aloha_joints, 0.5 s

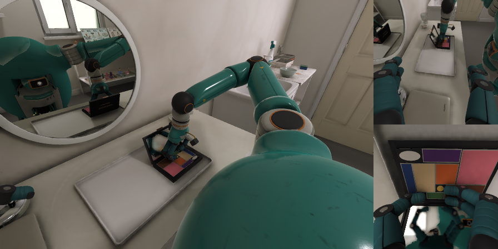R joints 118 91 -92 136 -94 74 164, 416 -253 801, 13 -3 -99, 3 100 -3, 33, tips 0 -27 130, 12 22 130, -12 24 131. L joints 68 67 11 116 -59 89 -116, 429 169 1055, 7 -84 -54, -100 -3 -8, 126, tips 0 75 145, 12 -74 147, -12 -74 147. Torso joints 342. Base. Camera 84 161 1266, 49 -70 -52, -80 -59 4
[1.181, 1.176, 0.200, 2.021, -1.029, 1.546, -2.024, 1.00, 0.000, 0.075, 0.145, 0.012, -0.074, 0.147, -0.012, -0.074, 0.147, 2.063, 1.582, -1.599, 2.365, -1.648, 1.286, 2.858, 0.26, 0.000, -0.027, 0.130, 0.012, 0.022, 0.130, -0.012, 0.024, 0.131, 0.342, 0.000, 0.000, 0.000]

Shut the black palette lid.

[1.181, 1.176, 0.200, 2.021, -1.029, 1.546, -2.024, 1.00, 0.000, 0.075, 0.145, 0.012, -0.074, 0.147, -0.012, -0.074, 0.147, 2.075, 1.588, -1.589, 2.366, -1.629, 1.299, 2.851, 0.27, 0.000, -0.027, 0.130, 0.012, 0.025, 0.131, -0.012, 0.025, 0.130, 0.342, 0.000, 0.000, 0.000]
